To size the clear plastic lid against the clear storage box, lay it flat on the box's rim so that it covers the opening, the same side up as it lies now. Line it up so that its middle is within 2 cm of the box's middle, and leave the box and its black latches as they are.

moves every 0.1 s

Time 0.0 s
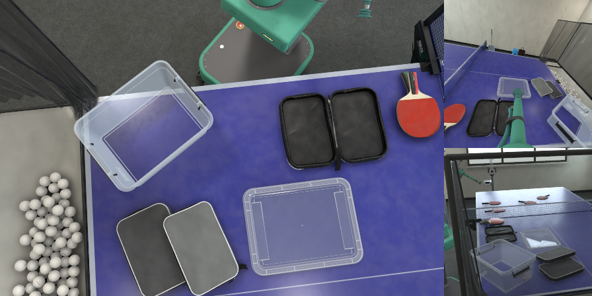C580 R589681357492551414407465488040e509645464

R499499500
R499502497
R499505493
R499512485501501497500
R498518475502503493500
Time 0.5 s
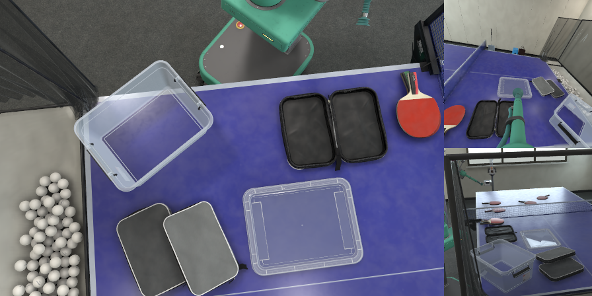C580 R589685352493552415406468488040e511645466

R497522471503504490500
R497521472503506486500
R497519475504507484500
R498518476504507484500
R498517477505508484500
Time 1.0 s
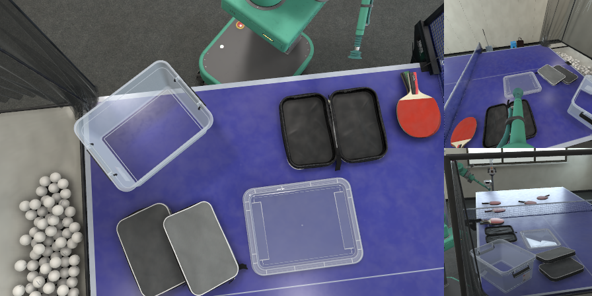C580 R588696337498560420400495499040e524642470

R498517478505508485500
R498517478505508485500
R498516478505508485500
R497517478506509485500
R498517478506509486500
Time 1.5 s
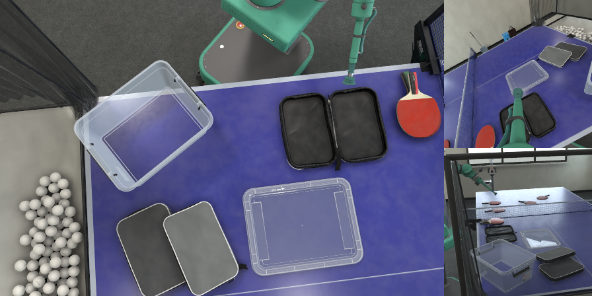C580 R587706324504569427404523517040e536639464

R498518478506510486500
R498517478506510486500
R497517478506510486500
R497517479506511487500
R498518478506511487500
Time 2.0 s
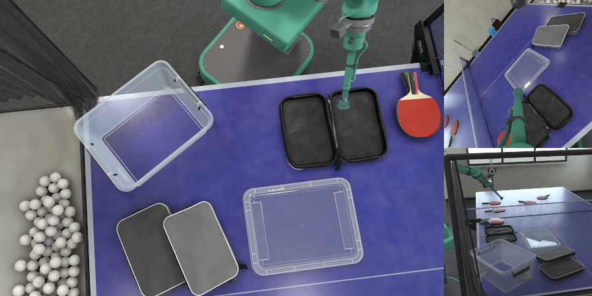C580 R586716312509576435419543539040e545637451

R498518478507511487500
R497518478507511488500
R498518478506512489500
R498519478506513489500
R498520477505513489500
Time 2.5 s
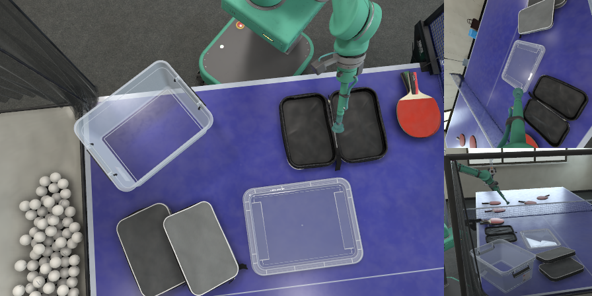C580 R585727299513581443441552562040e550637434

R497520477504514489500
R497520477503514489500
R497521476502515490500
R497522476502515491500
R498522476501515491500
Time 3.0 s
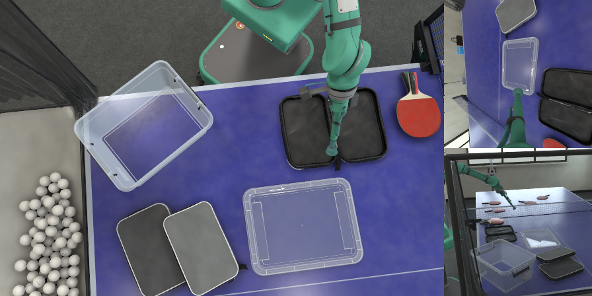C580 R584740286513582445472556578040e554641417

R498522477501515490500
R497522477502515490500
R497522477502515491500
R497522477501516491500
R497522478501516490500
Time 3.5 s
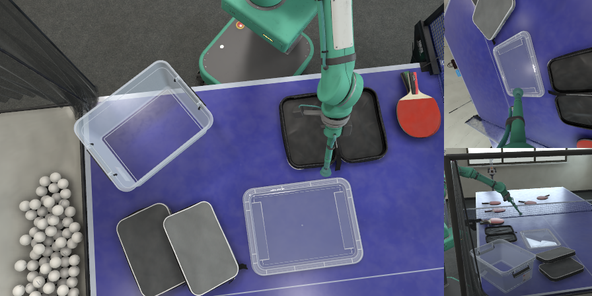C580 R583753272511582444507555583040e556648402

R497522478501515490500
R498523478502515491500
R498523478503516492500
R497523479503516493500
R497524479504516494500
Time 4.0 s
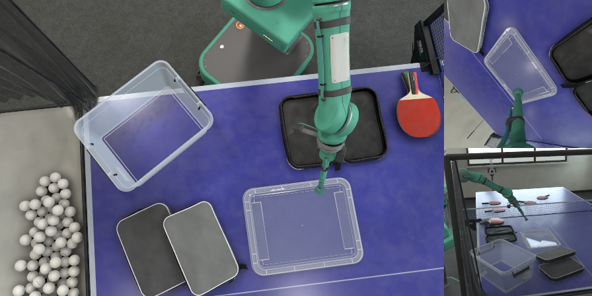C580 R582766260508584447539547579040e559658387

R498524480505517495500
R498526479505517496500
R497528478504516497500
R496531478504513499500
R497532479505509501500
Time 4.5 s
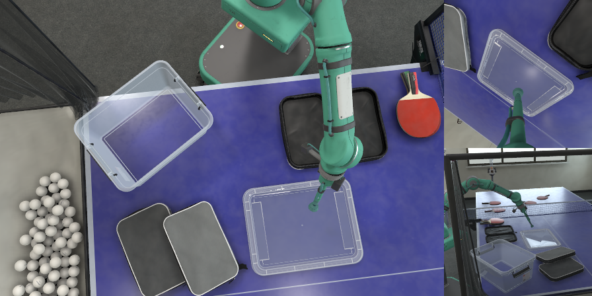C580 R581783247498589455563536569040e563674370

R497532480504507503500
R496533481503504503500
R497532483502501502500
R497524488501500502500
R498514494
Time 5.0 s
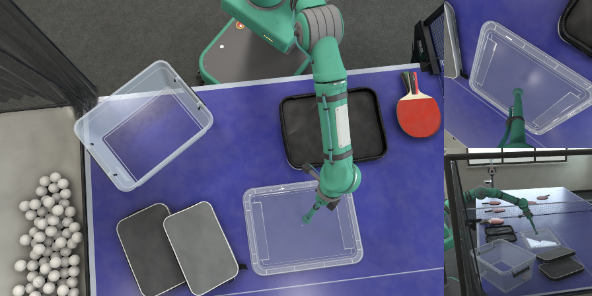C580 R579799238491592461565535568040e566695357

R499505498
hold
R500498501
hold
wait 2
R500498501
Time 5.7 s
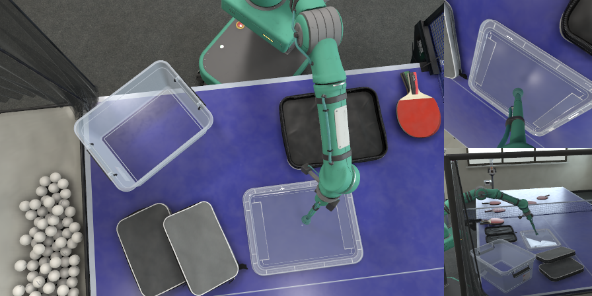C580 R579800238492591460565535568040e566696357

R500497501
hold
hold
hold
R499504500501500499460
R498511499503500499500
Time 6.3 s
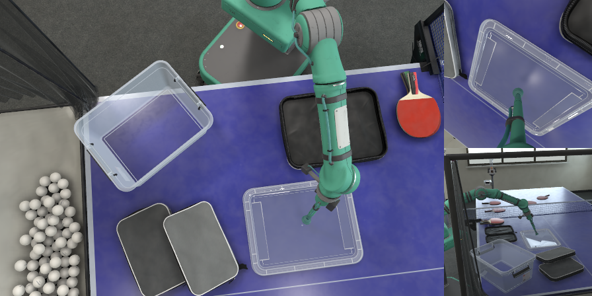C580 R579801238492592461565535568040e566697356

R498516497504500499500
R498517495505500499500
R498514494
R499510494
R499505495
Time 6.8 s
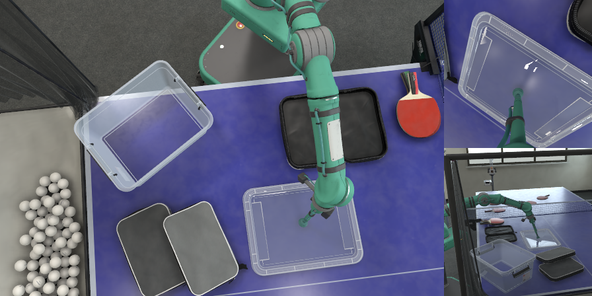C580 R578809235493594467565529570000e566710351

R498505495
hold
hold
hold
hold
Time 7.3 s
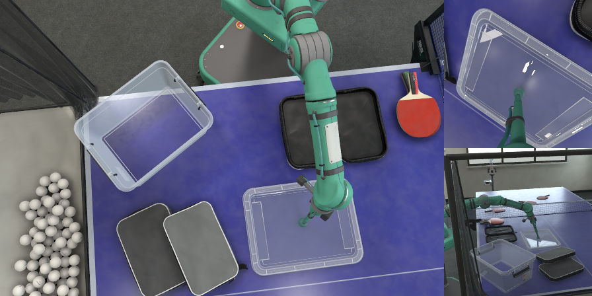C580 R578810234493595468565528570000e565714350

R499493499499500500500
R497484500500500500500
R493473503500500500500
R489465506502500500500
R482458510503500499500
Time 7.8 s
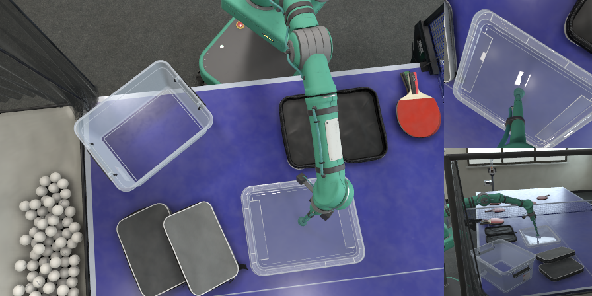C580 R575800236494595471565526571000e563708351

R477458513502499498500
R478464513498498498500
R480473511495498499500
R482476511494498500500
R481475511494497500500
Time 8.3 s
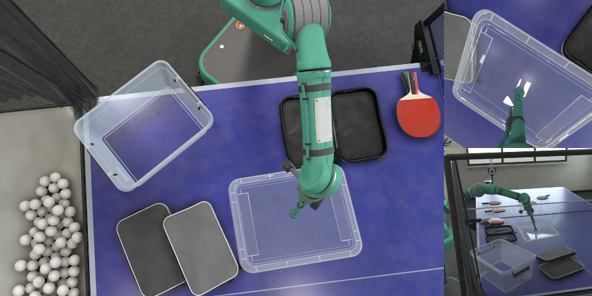C580 R564782243498594467564527572000e556685360

R479474512493496500500
R476473513492496500500
R474471515491496501500
R471470517490496502500
R468469518490496504500
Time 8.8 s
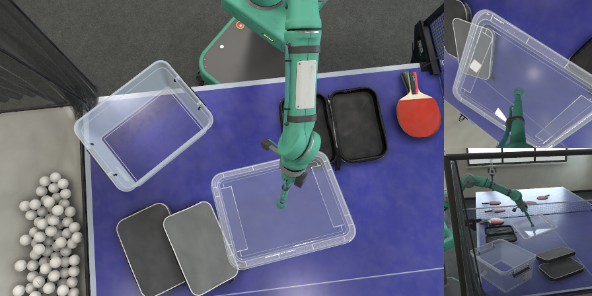C580 R551767251500588452557540572000e548665377

R465469520491496505500
R464470521494496506500
R462471521497497506500
R461473521499497507500
R461476522500497507500
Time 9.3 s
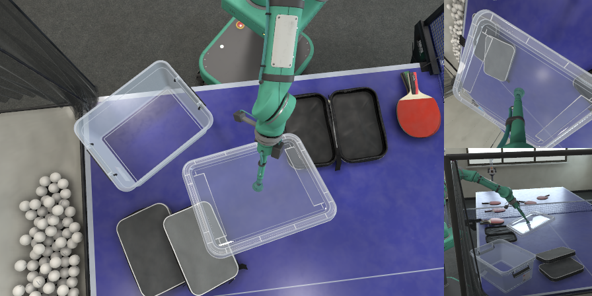C580 R531751263495582443546553571000e542652395

R460478524501497507500
R458481524502497508500
R457484524503497507500
R456487525505496506500
R456489525507496504500
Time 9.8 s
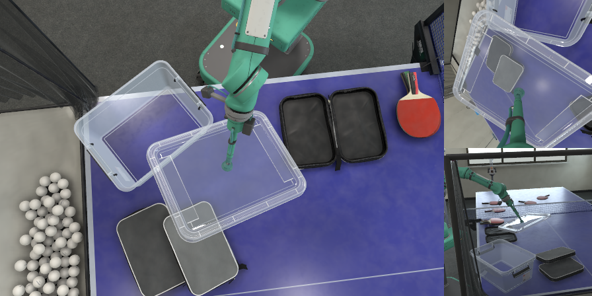C580 R508741277489584447534554577000e537646406

R456492525509496502500
R456495526510495500500
R456497526510495499500
R456500526509495498500
R455503526509494497500
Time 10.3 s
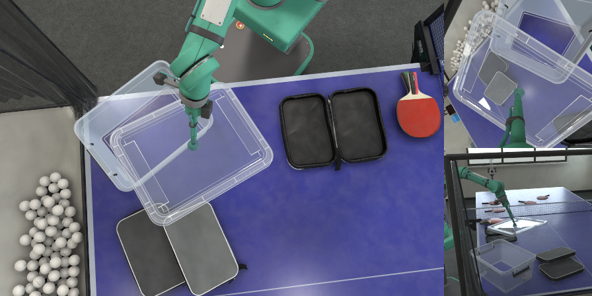C580 R484739292493592462526538589000e528647405

R456506526508494495500
R456508525507494494500
R457512525506494494500
R458516525505495495500
R459521524502497497500
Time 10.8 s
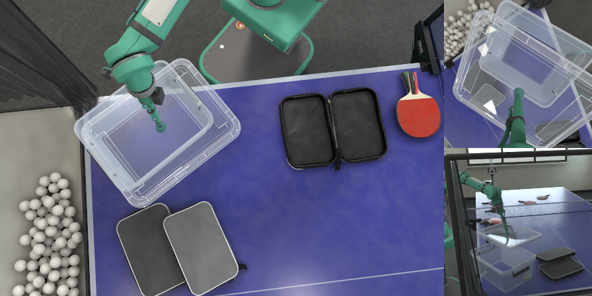C580 R460745307507597476518523596000e512654400

R462525522500499499500
R468528519
R474529515
R483523510
R490516506500500500500
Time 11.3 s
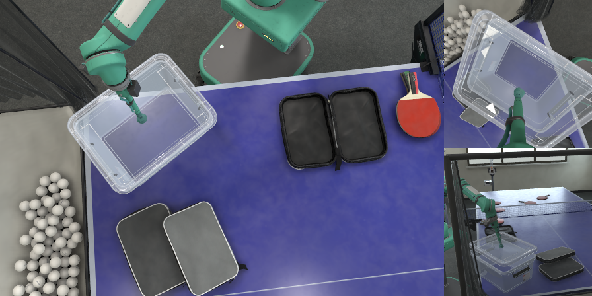C580 R444760317509597476517522596000e502659400

R495507502
R498502500
hold
hold
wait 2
R499499499
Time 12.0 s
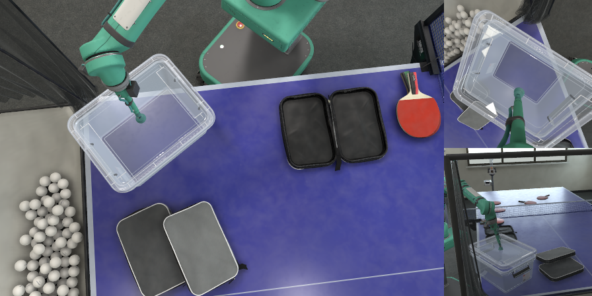C580 R443762317508597477517521596000e501660400

R499500498499499499500
hold
R499500499499500500500
hold
hold
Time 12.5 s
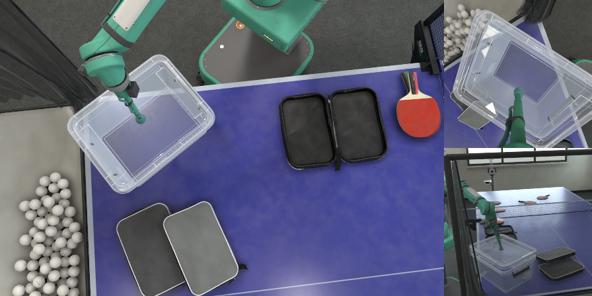C580 R443762317509597476516522596000e501661400

R499503501
R499506501
R499509501
R499511501
R499512501
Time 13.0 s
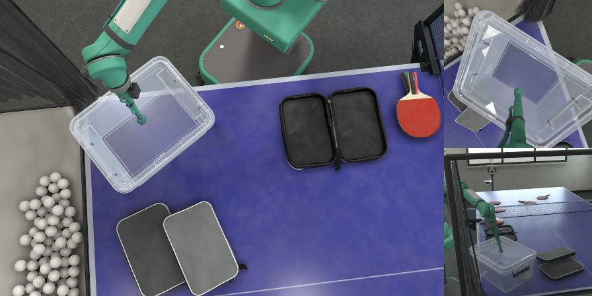C580 R443767317509597476516522596000e501661399

R499510500
R500509500
R500508500
R500507499
R499505499
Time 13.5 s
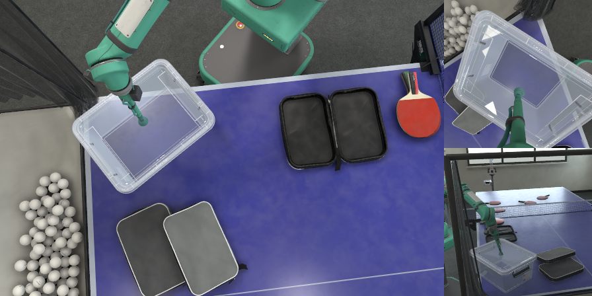C580 R443771317509597476516522596000e500663398

hold
hold
R500502500500500500530
hold
hold
hold
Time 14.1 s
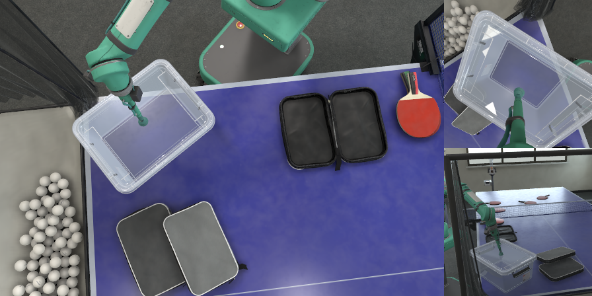C580 R443772317508597477516522596040e500663398

hold
R500499501
R500499501
R500495502
R500489504
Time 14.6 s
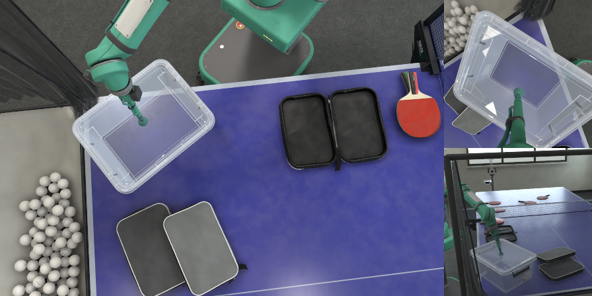C580 R443771317509597477516522596040e500663399

R502479508498501502500
R505471511497501505500
R508471513496501508500
R510477512494501511500
R511478512493502514500
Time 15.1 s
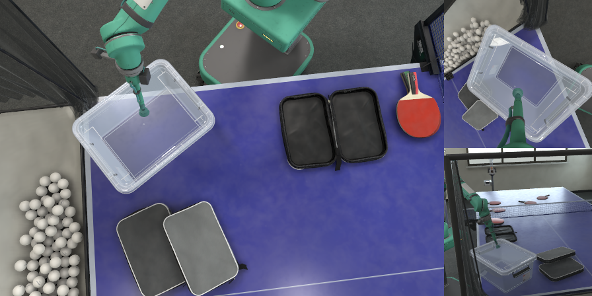C580 R446758323494595468515532594040e511651410

R512479513493502514500
R513480513493502514500
R512481514493502515500
R513480514494502513500
R513481514495502511500
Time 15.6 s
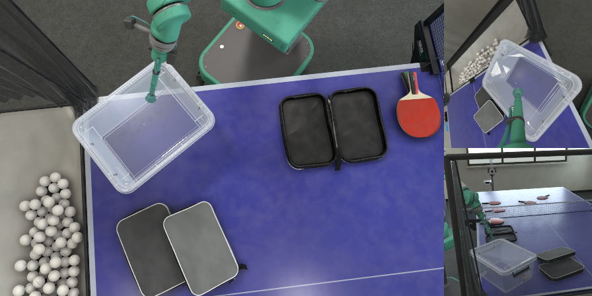C580 R453747331468585457508547588040e532641428

R511485512497501507500
R507489509498500503500
R503494504
R501497501
hold
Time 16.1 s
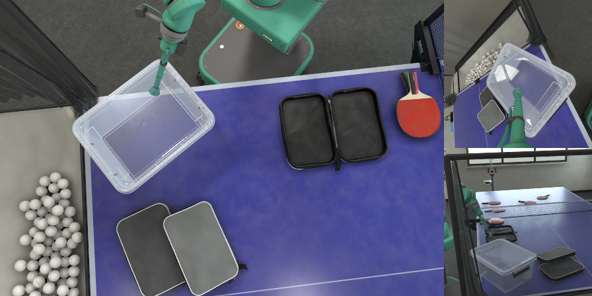C580 R456743334464582455506550586040e539639435

hold
hold
hold
R500499501
hold
hold
R499499501
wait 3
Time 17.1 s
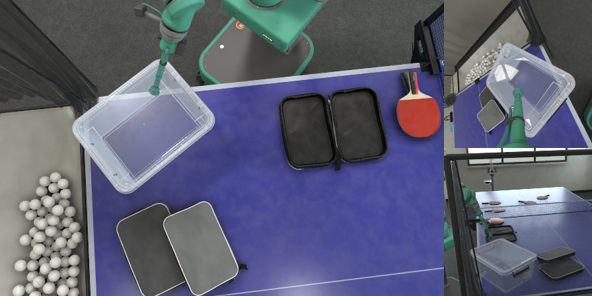C580 R456743334464582455506550586040e539639435

hold
hold
hold
hold
hold
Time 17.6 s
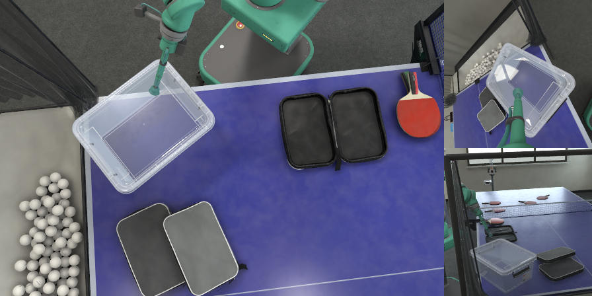C580 R456743334464582455506550586040e539639435

hold
hold
hold
hold
hold
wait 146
done
